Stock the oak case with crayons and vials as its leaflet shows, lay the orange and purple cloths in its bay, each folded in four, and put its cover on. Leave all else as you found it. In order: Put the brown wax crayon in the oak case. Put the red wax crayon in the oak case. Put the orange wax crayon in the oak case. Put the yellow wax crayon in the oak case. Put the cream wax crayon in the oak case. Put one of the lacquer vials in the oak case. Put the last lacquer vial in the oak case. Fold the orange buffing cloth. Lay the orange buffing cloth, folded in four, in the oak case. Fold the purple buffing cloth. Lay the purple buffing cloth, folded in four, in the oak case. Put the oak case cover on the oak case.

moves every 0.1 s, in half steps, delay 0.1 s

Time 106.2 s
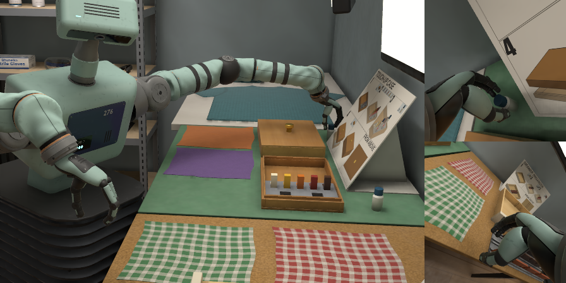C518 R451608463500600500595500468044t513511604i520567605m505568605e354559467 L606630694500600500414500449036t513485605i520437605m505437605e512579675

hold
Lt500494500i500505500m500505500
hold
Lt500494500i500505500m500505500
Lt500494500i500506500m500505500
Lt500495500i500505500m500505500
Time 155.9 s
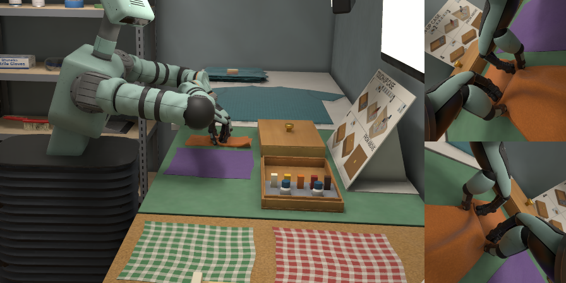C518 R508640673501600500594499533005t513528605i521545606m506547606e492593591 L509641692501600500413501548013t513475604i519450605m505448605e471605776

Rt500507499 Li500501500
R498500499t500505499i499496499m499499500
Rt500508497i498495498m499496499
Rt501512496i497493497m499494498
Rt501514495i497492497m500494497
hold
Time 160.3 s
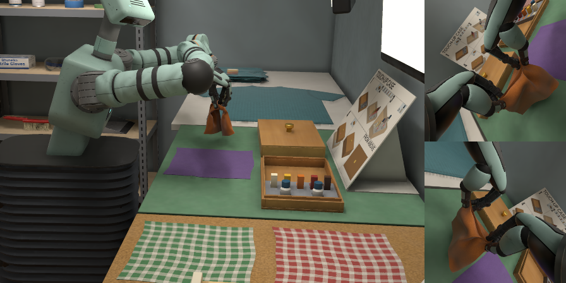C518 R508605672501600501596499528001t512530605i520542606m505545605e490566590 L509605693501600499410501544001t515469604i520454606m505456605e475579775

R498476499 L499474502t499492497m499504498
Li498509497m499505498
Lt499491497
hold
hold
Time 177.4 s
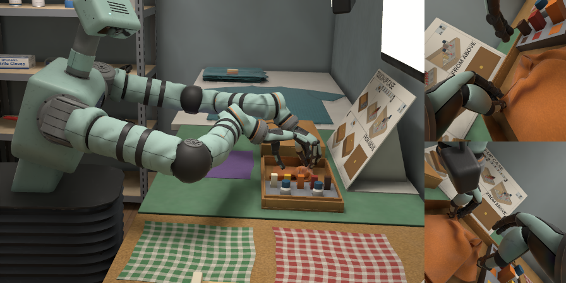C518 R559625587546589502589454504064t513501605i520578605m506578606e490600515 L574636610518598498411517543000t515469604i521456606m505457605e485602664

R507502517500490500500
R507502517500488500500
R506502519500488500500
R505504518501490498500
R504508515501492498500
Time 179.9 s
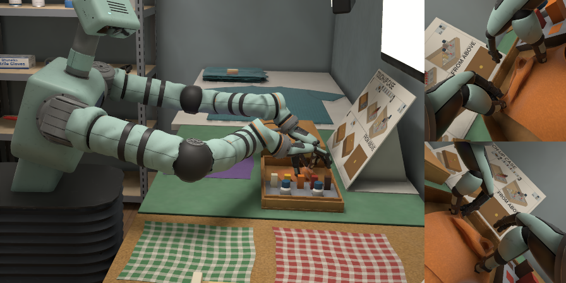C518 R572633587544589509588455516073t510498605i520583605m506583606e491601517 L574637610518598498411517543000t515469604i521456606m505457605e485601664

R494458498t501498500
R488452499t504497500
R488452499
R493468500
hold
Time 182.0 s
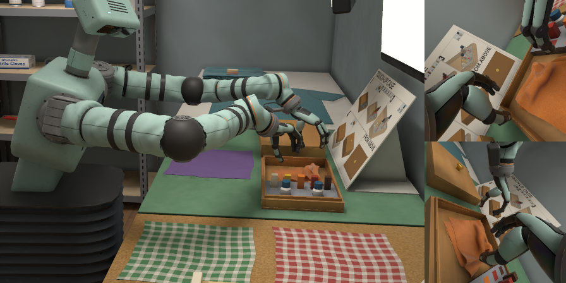C518 R554621588528595514575470559042t513512605i520566605m506566605e486584504 L575622617518598498413517546045t513489604i520432605m505432605e486595669

R468494524495480507500i500501500 L429488545502522504500
R469494527494480508500 L425494545501524506500
R468492529493478507500 L424496542501524506500
R468494531494478505500 L424498539502522504500
R467494536495478507500 L424498535502522504500
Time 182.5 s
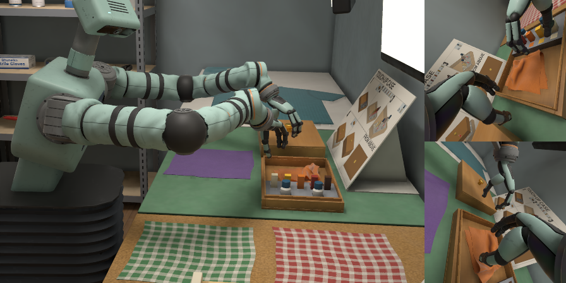C518 R544620595518598513561478576044t513511605i520567605m506568605e488581507 L554618630515599496425514564045t513489604i520432605m505432605e475598694

R465494539495478507500 L427498531501522506500
R466494542495478507500 L428498530501524506500
R467496543494478508500 L427498527502524504500
R469498544495480507500 L425498523503522507500
R472502544495480507500 L427498520503522507500
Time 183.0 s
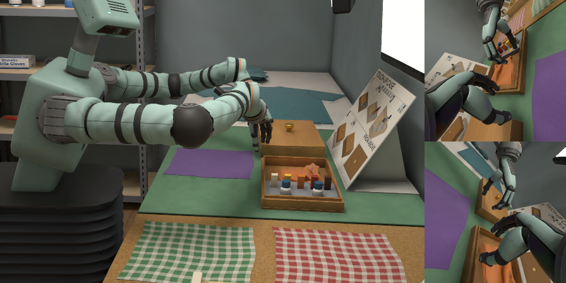C518 R536619605509599512547485587044t513511605i520567605m506568605e491580513 L536618638512599495438511578045t513489604i520432605m505432605e466599706

R476506542494478505500 L428498515502522504500
R478512541494478505500 L428498513502522504500
R481516541495478504500 L427498510501524506500
R484522540493480503500 L429498507501524506500
R488526538492480501500 L429498504502522504500
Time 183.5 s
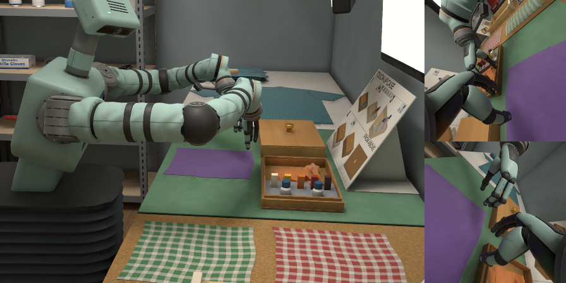C518 R530623617502600507529493596044t513511605i520567605m506568605e494583525 L517618642508600495455508589045t513489604i520432605m505432605e456597716

R489528536493480500500 L428498501502522504500
R491526533494482501500 L429498497501522506500
R494522530496488502500 L430498492501522506500
R497512518498494499500 L429498489502522504500
L429498489502524504500
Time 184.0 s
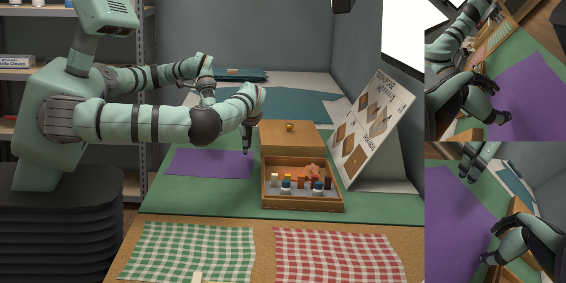C518 R528631628499600501511500599044t513511605i520567605m506568605e495588539 L496618642505600496476505597045t513489604i520432605m505432605e446594723

L429502487502524504500
R497496498500500500500 L433508484504524505500
L442526481504528505500
L456542476502528504500
L475548470502524504500
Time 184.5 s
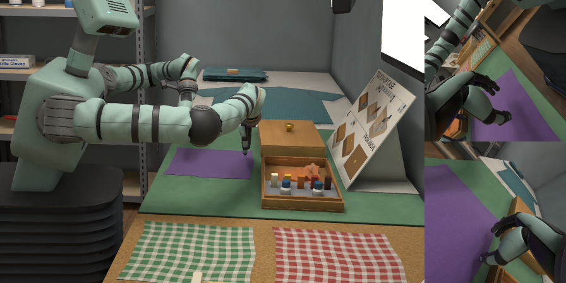C518 R528631628500600500511500599044t513511605i520567605m506568605e495588539 L479623639502600498500502600045t513489604i520432605m505432605e445596723

L487544469502518504500
L495526479502510501500
hold
hold
hold
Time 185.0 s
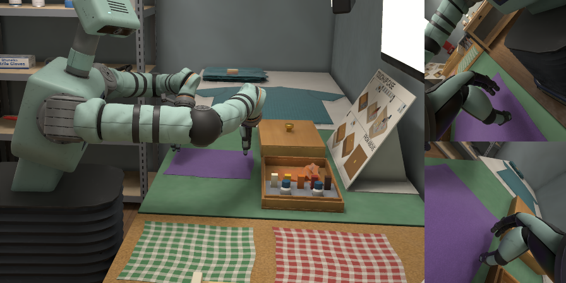C518 R528631628500600500511500599044t513511605i520567605m506568605e495588539 L476631634500600499511501599045t513489604i520432605m505432605e449602720

hold
hold
R498496496 L500498497
R499496494
L498496496
hold
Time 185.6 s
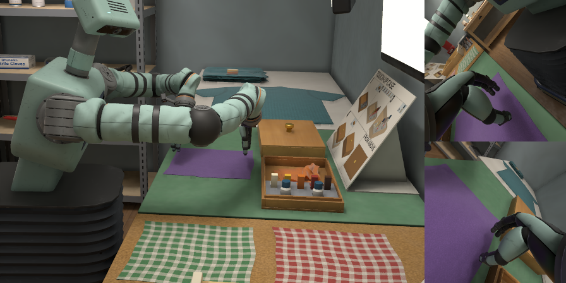C518 R528631628500600500511500599044t513511605i520567605m506568605e495588539 L477631634500600499511501599045t513489604i520432605m505432605e449602720

hold
hold
R498514506 L500514497
R498532513 L501532498
R499536512500498500500 L500536500
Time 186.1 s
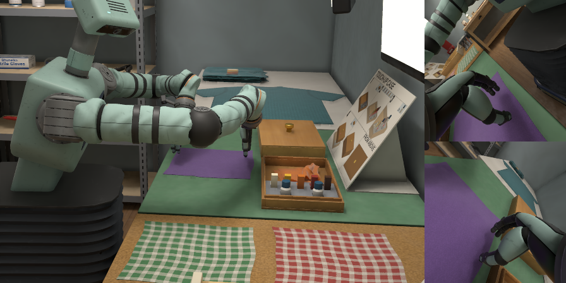C518 R528635630500600501511500599044t513511605i520567605m506568605e495590541 L477635634500600499511501599045t513489604i520432605m505432605e448604720

R500530503e500518510 L498532499
R496522499e499512504 L500524497
R497514498 L498514496
R497506498 L497504498
hold
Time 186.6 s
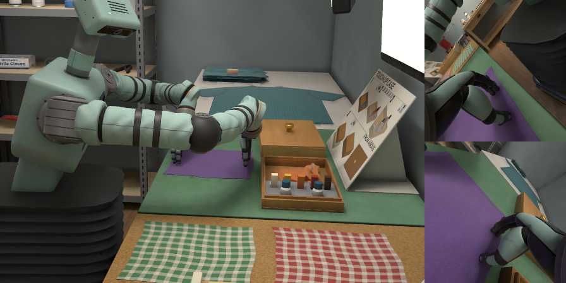C518 R529641630500600500510500599044t513511605i520567605m506568605e495593542 L477641634500600499511501599045t513490604i520433605m505432605e447608719

L498500499t500499500
hold
Rt501503500i500497500m500497500 Lt500497500i500503500m500503500
R498500499t501505500i500495500m500495500 Lt500495500i500505500m500505500
R500502500 L500500497
R499502502i500495500m500495500 L498502496t500495500i500505500m500505500
R499502502t500505500i500495500m500495500 L499502494t500495500i500505500m500505500
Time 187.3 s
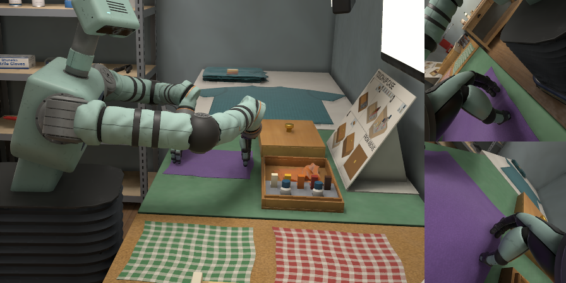C518 R528641631500600500510500599039t512511605i520562605m505564605e495593542 L477641633500600499511501599039t512488604i520436605m505437605e447609719

R499502502i500495500m500495500 Li500505500m500505500
R499502502i500495500m500495500 L500502497i500505500m500505500
R500502503t500506500i500495500m500495500 L500502497t501495500i500505500m500505500
R499502504i500495500m500495500 L498502496t501495500i500505500m500505500
Rt500501500i500495500m500495500 L498502496t501494500i500506500m500505500
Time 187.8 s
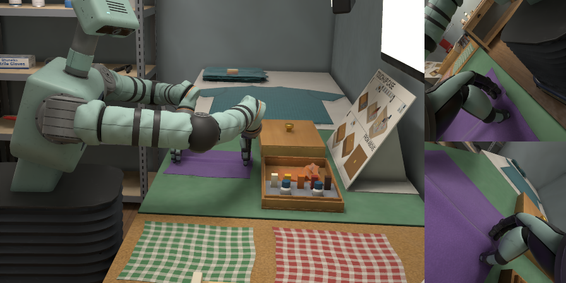C518 R529641631500600500510500599031t512512605i520555605m505556605e495593543 L477641632500600499511501599030t512485605i520442606m505443605e448609718

R499502502i500495500m500495500 L500502497t500494500i500506500m500505500
R499502502i500494500m500495500 L500502497t500494500i500506500m500506500
R499502502i500494500m500495500 L499502494t500493500i500506500m500506500
R499502502i500494500m500495500 Lt500493500i500507500m500506500
R499502502i500494500m500495500 L500502497t500492499i500507499m500506499
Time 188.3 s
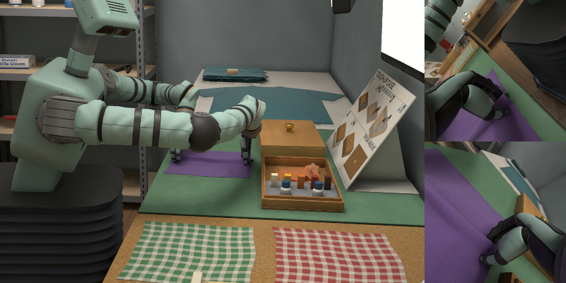C518 R529641632500600500510500599026t512511605i520549606m506550605e495593544 L476640631500600499511501599018t512480605i520448606m505451606e449609718

Ri500493500m500495500 Lt500492499i500503499m500506499
Ri500493499m500495500 L498502499t500493499m500506499
Ri499493498m500494500 Lm500505500
R498500496m500495500 Lt501495500m500505500
Rm500495500 Lt501494500m500505500
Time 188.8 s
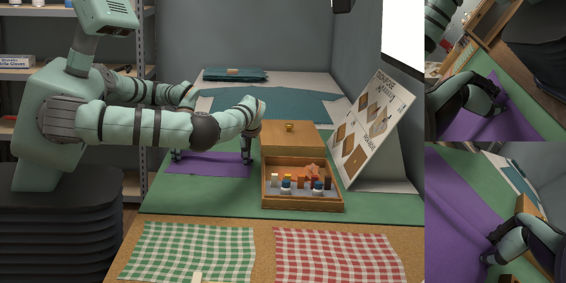C518 R529641633500600500510500599016t512512605i520539605m506542605e495593545 L477641631500600499511501599005t512473605i520452605m506458606e449609718

R500500497t501510499i499498499m500499499 L498500499t501494500m500501500
Rt501514498i499497498m499498498 Lt501495499i500501500m499503499
Rt501517497i498496498m499497497 Lt501490497i499504499m499505497
Ri499497499 Lt501486495i499506498m499508496
Rm500497499
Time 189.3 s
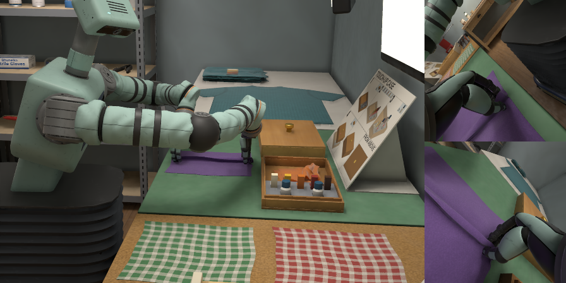C518 R529641633500600500510500599001t514524603i519536603m505538603e495593545 L477640631500600499511501599002t512471605i520454605m506459606e449609718

Rt500507499
Rt500508499m500497500 Lt501488496
hold
Rt500509498m499496499
hold
R498496499t500509498 L498498499
R498482499 L498484499
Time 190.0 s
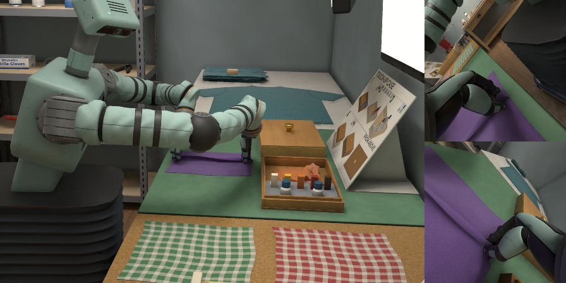C518 R529641633500600500510500599000t514524604i519536603m504536604e495593545 L477640631500600499511501599001t513470605i520455604m506459606e449609718

R498466499 L497468500
R497450498 L498452499
R497444498 L497446498
R497452498 L497452498
R498464499 L498464499
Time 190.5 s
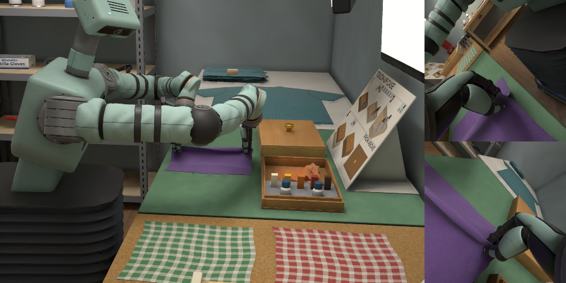C518 R529630633500600500510500599000t514525604i519536604m504536604e495587544 L476630631500600500511500599001t513470605i520455604m506459606e452601718

R500480497 L498480499
hold
L500498497
hold
hold
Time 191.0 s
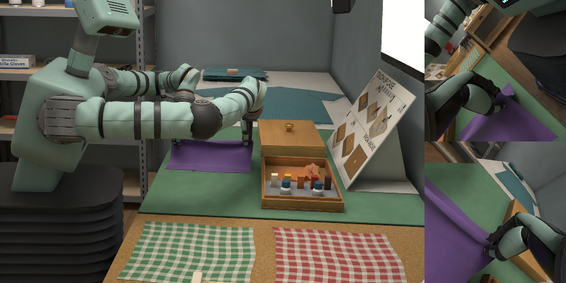C518 R529627633500600500510500599000t514525604i519536604m504536604e495586544 L477627631500600499511501599001t513470605i520455604m506459606e452600718

hold
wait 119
R499480509 L498480513
R499462522 L501462530
R499446533 L502448543
R501438540 L502440550e471464521
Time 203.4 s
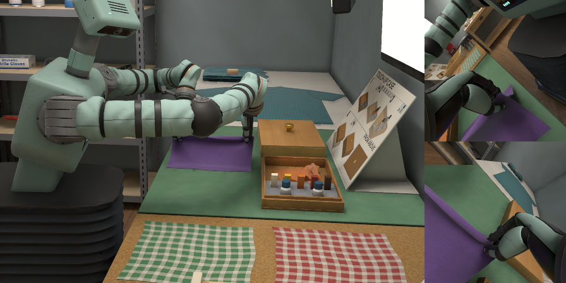C518 R529622636500600500510500599000t514525604i519536604m504536604e495582550 L477622636500600499511501599001t513470605i520455604m506459606e448594722

R501436540 L503436551
R500442534 L504442547
R499466509e492480521 L500466517
R497496480e503496482 L496496485
R497516459 L496516461
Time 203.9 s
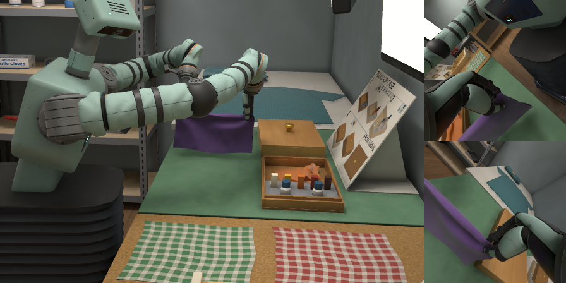C518 R530610644500600500510500599000t514525604i519536604m504536604e493576558 L478610646500600499511501599001t513470605i520455604m506459606e442587725

R494528449 L496526451
R493530444 L494530447
R491528443 L491528443
R490530441500500500500 L491530443
R491532443 L491532443
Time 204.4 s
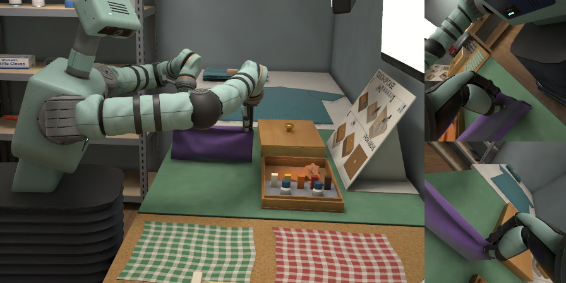C518 R529617631500600501510499599000t514525604i519536604m504536604e495580543 L477617634500600500511500599001t513470605i520455604m506459606e452593719

R492538445 L492536448
R494542449 L493540451
R493540454 L493540454
R494538457 L494538457
R494536459 L493536458
